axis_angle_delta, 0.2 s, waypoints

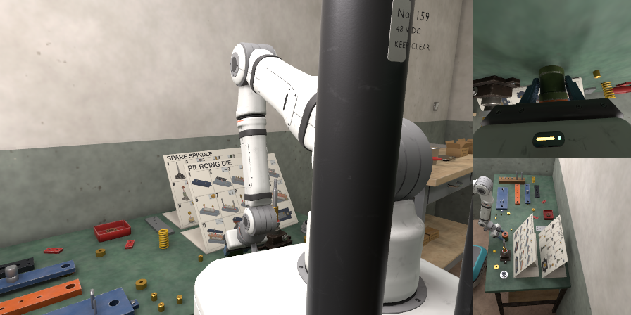R 532 4 30, 70 1 -71, -1 100 1, 52. Base. Camera -225 290 462, 92 -35 -18, -35 -94 0

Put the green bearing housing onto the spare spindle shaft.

position: 0.0 0.0 0.1; gripper: 4.2
